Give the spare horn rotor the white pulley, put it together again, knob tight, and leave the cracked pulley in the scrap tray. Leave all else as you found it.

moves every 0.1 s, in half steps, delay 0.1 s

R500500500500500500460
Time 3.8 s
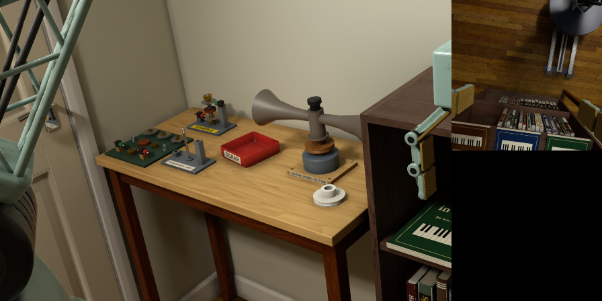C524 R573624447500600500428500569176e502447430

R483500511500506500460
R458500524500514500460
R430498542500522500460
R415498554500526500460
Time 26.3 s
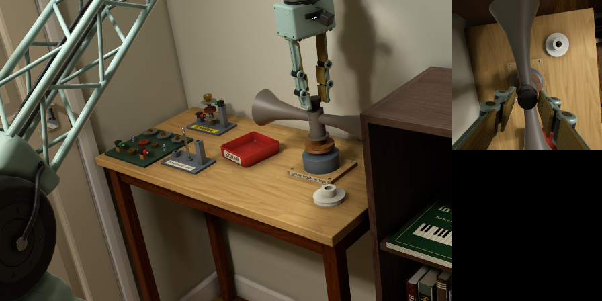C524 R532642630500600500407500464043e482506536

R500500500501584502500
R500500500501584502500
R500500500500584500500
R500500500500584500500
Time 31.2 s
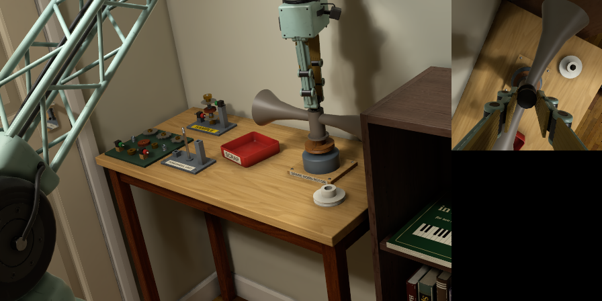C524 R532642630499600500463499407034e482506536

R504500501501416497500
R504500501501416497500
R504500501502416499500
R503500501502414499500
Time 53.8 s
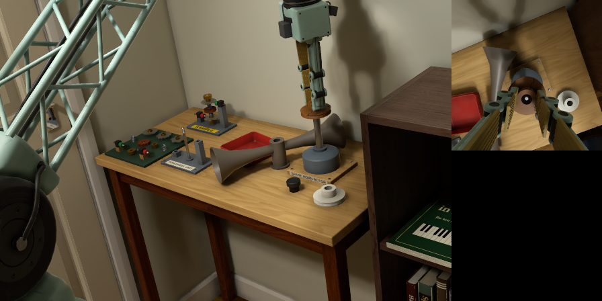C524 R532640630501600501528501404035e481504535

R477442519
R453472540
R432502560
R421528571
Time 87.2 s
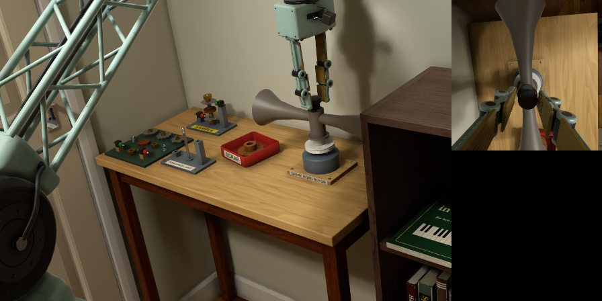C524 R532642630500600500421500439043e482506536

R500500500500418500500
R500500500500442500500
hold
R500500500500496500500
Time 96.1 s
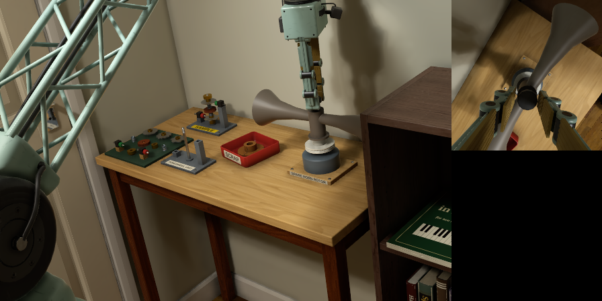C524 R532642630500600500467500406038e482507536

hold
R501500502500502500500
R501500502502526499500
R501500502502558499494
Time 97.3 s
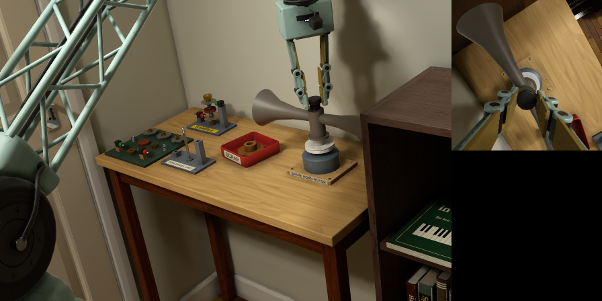C524 R532643629500600499400500504034e482506536

R504500505502586499500
R504500505502586499500
R504500505502586499500
R504500505502586499500
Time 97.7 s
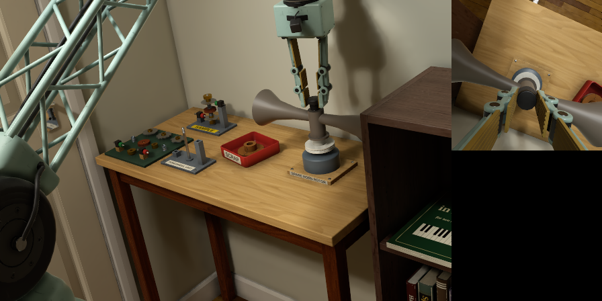C524 R531643629500600500421500562034e482506536

R506500504502586499500
R505500502502586499500
R505500502502586499500
R505500502500586500500
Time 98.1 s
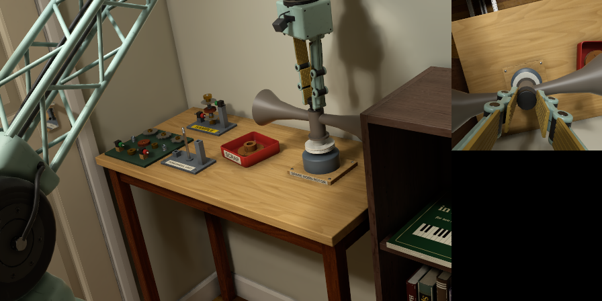C524 R531643629500600500471500596034e482506536

R505500502500588500500
R505500502499588498500
R507500502499586498500
R506500500499584498500
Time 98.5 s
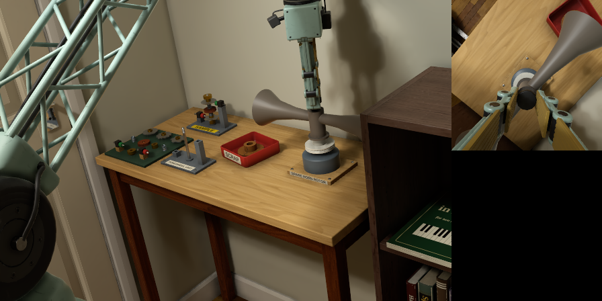C524 R531643630500600500533500594034e482507536

R506500500500586500500
R504500501500586500500
R506500500500586500500
R506500500499586498500
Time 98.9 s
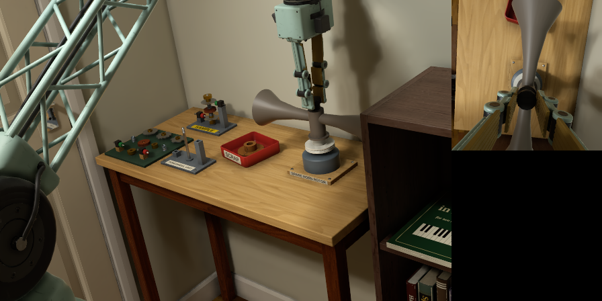C524 R532643630499600500581500558034e482506536

R506500500499586498500
R504500499500586500500
R504500499500586500500
R504500499500580500500
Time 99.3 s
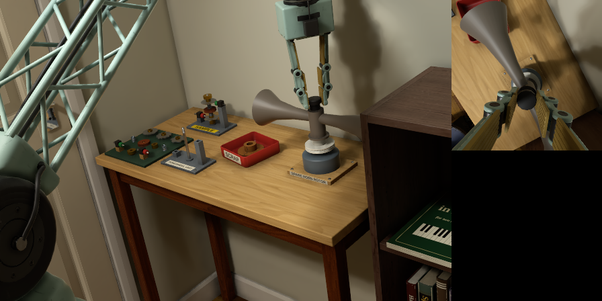C524 R532643630500600500600500500034e482506536

R504500499500552500500
hold
R504500499500504500500
hold
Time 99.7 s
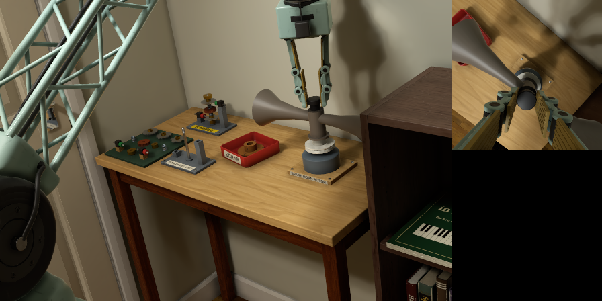C524 R532643630500600500597500477034e482506536

hold
R500500500
hold
hold
hold
R500500500
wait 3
R500500500500500500510
R500500500500500500509
hold
hold
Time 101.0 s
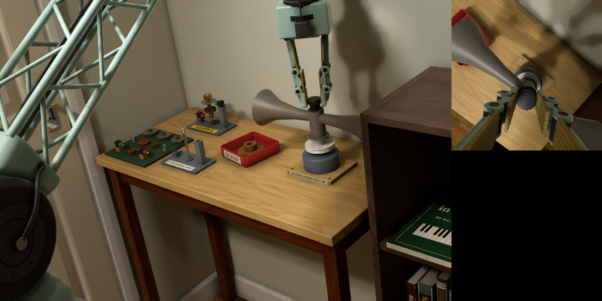C524 R532643630500600500597500477043e482506536

hold
R500500500500478500500
R502500499500446500500
R502500499500424500500
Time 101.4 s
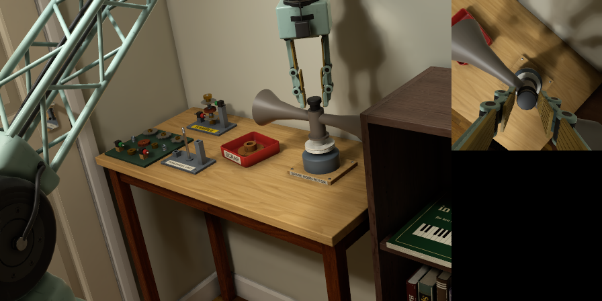C524 R532643630500600500599500488043e482506536

R502500499500416500500
R502500499500414500500
R502500499500416500500
R500500500500416500500
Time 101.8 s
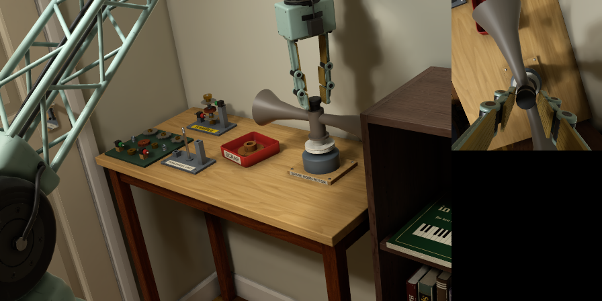C524 R532643630500600500588500547043e482506536

R500500500499416498500
R500500500499416498500
R500500500500416500500
R500500500500416500500
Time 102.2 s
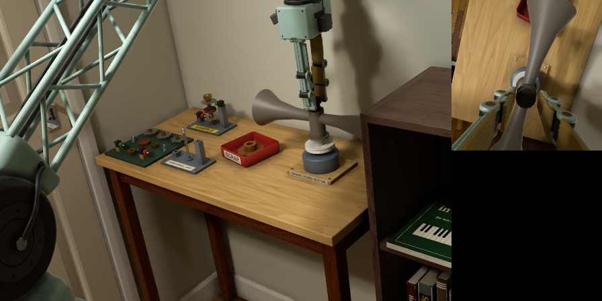C524 R532643630500600500545500589043e482506536

R500500500500416500500
R498500501500416500500
R500500500500416500500
R500500500500416500500
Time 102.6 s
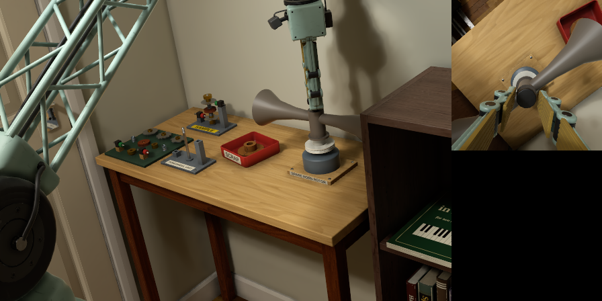C524 R532643630500600500486500599043e482506536

R500500500500416500500
R500500500500416500500
R500500500500416500500
R500500500500414500500
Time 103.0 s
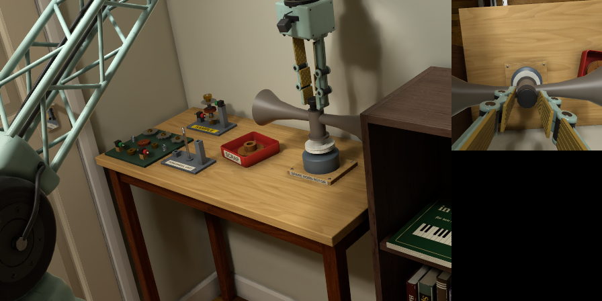C524 R532643630500600500431500572043e482506536

R500500500500416500500
R500502500500416500500
R500500500500416500500
R500500500500416500500
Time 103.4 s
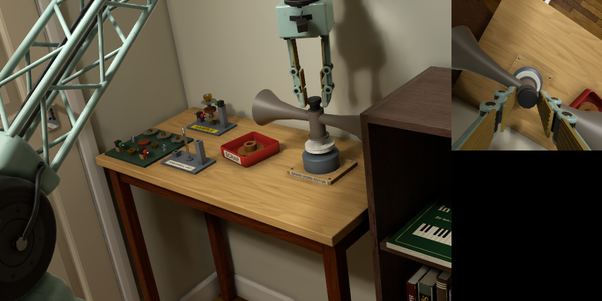C524 R532643630500600500402500519043e482507536

R500500500500416500500
R500500500500416500500
R500500500502416499500
R500500500502416499500
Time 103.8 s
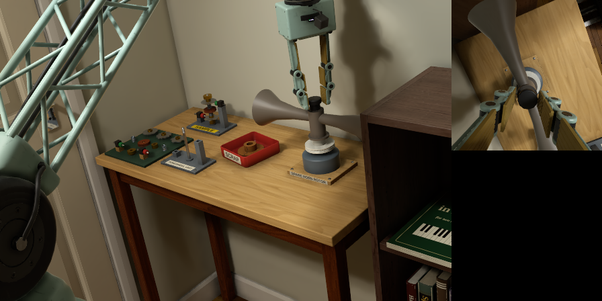C524 R532643630499600500409499459043e482507536

R500500500499438498500
R500500500499470498500
hold
R500498500500500500480
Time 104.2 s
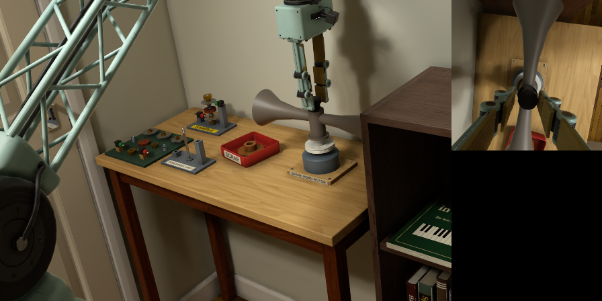C524 R532643630500600500430500429043e482506536

hold
R500502500
hold
hold
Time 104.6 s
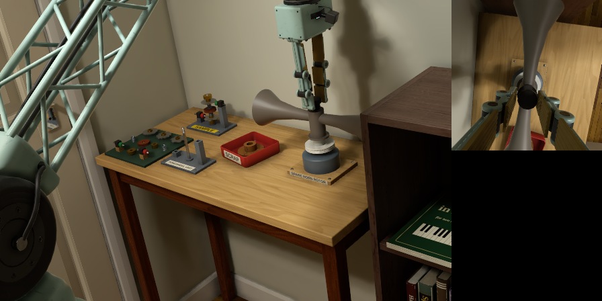C524 R532643630500600500430500429034e482507536

hold
hold
R503500501502522499500
R503500501502556499500
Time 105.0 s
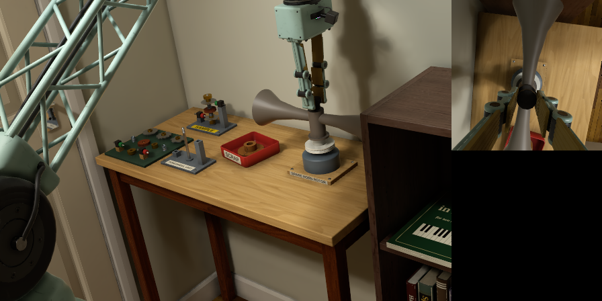C524 R532643630500600500429500430034e482506536

R503500501500578500500
R503500501500586500500
R503500501500586500500
R503500501500586500500
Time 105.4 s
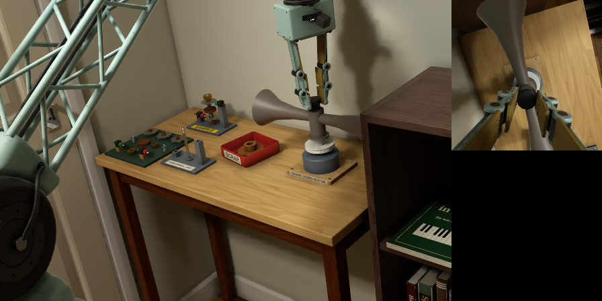C524 R532643630500600500403500478033e482507536

R503500501500586500500
R503500501500586500500
R503500501500586500500
R503500501500586500500
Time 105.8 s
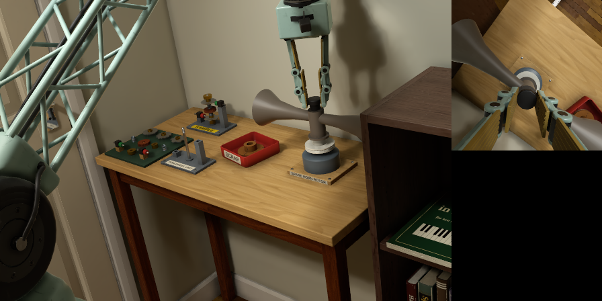C524 R532643630500600500407500538033e482507536

R503500501500588500500
R503500501500588500500
R503500501500586500500
R503500501500586500500
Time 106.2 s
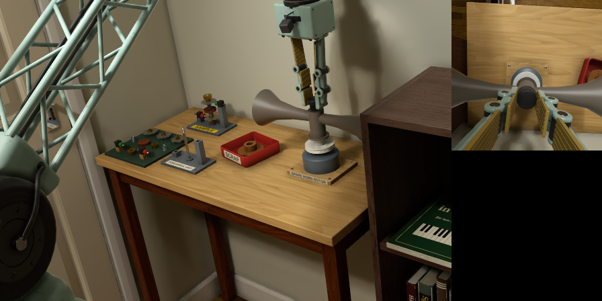C524 R532643630500600500440500580033e482507536

R503500501500586500500
R503500501500586500500
R503500501500586500500
R503500501500586500500
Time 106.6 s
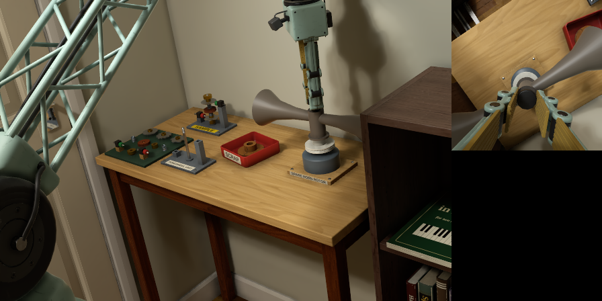C524 R532643630500600500505500600033e482507536

R503500501500586500500
R503500501500586500500
R503500501500586500500
R503500501500586500500
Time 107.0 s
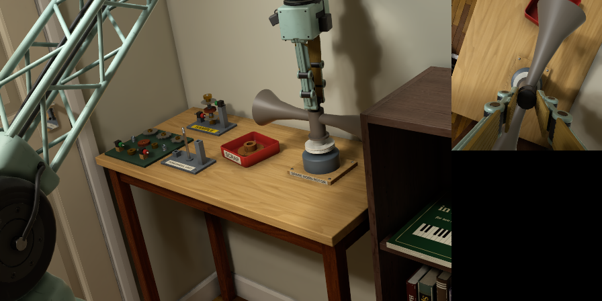C524 R532643630500600500562500578033e482506536

R503500501500588500500
R503500501500586500500
R503500501500578500500
R503500501500568500500
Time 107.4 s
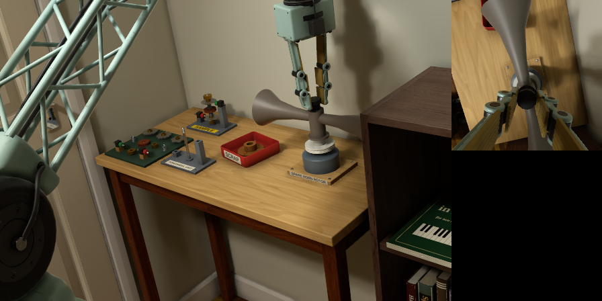C524 R532643630500600500594500535033e482506536

R503500501500558500500
R503500501500550500500
R503500501500544500500
R503500501500538500500
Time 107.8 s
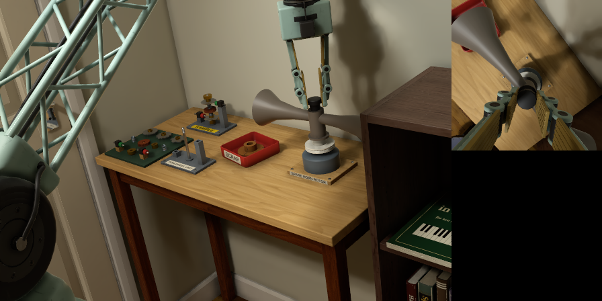C524 R532643630500600500600500492034e482507536

R503500501500526500500
hold
hold
R503500501502508499526
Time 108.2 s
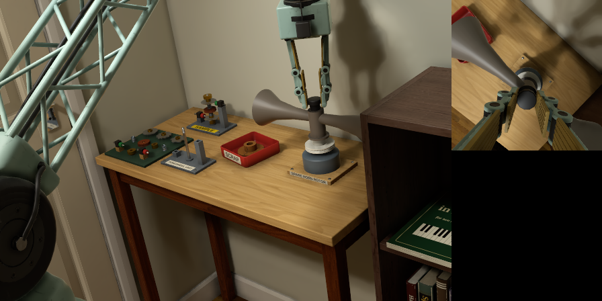C524 R532643630500600500598500480034e482507536

hold
hold
hold
R500494500
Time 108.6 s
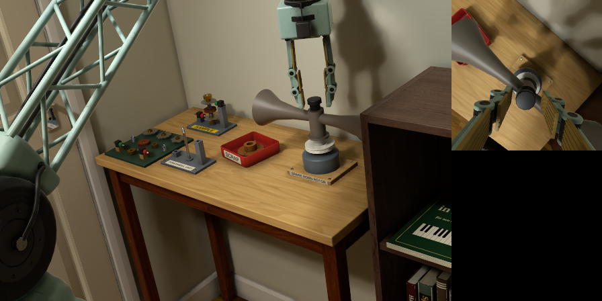C524 R532643630500600500597500478060e482506536

R500470500
R499442498
R493416487
R486408473
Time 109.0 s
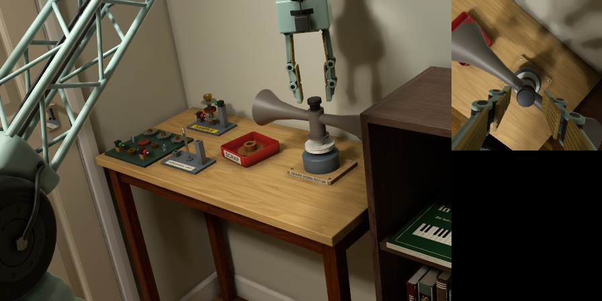C524 R532635630500600501597500477060e480500533

R475412454
R468424439498500501500
R468442439
R474460450
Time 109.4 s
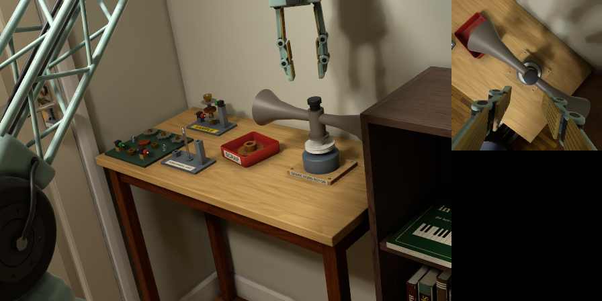C524 R527618619501600502597500477060e475482522

R484482472
R494494489
hold
hold
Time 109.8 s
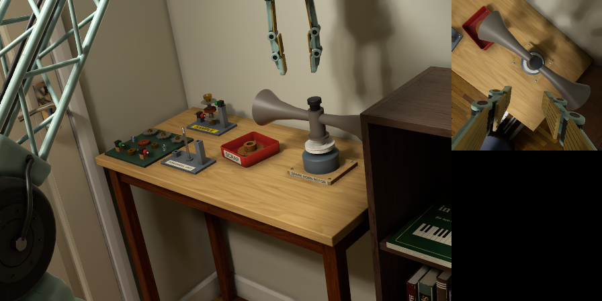C524 R524614614501600501597500477060e473478520

hold
hold
hold
hold
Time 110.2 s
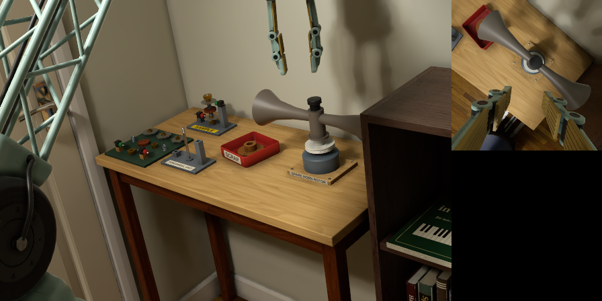C524 R524614614500600500597500477060e474479520

hold
hold
hold
hold
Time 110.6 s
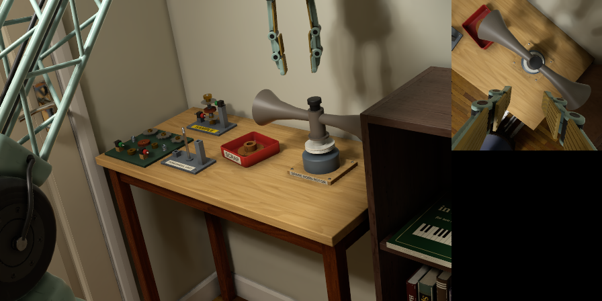C524 R524614614500600500597500477060e474479520

hold
hold
hold
hold
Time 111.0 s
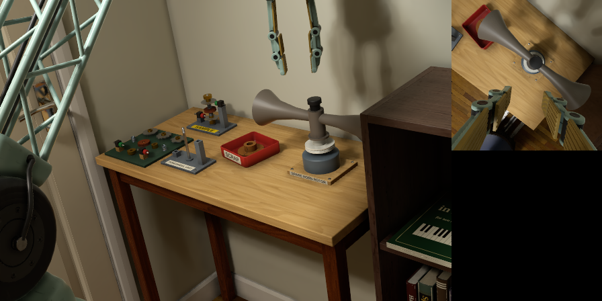C524 R524614614500600500597500477060e474479520

done
